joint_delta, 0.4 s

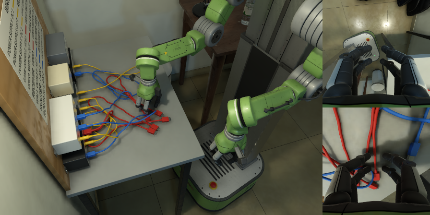R joints -8 -44 65 80 136 125 -59, 366 -158 16, 1 -1 -100, -92 -40 -1, 26, tips 19 -20 145, 18 22 146, -18 22 147, -18 -21 146. L joints 0 -58 58 106 130 135 -71, 277 198 51, 0 0 -100, 94 -35 1, 20, tips 18 18 147, 18 -18 147, -18 -18 147, -18 18 147. Torso joints 702. Base. Camera 686 432 841, -34 -53 -78, -84 54 0

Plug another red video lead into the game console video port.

R494503496495503501503504t499496502i500500500m500500499r500497501 L501500501499499501498501t500499500i500499501m500500500r500501500 B500500500
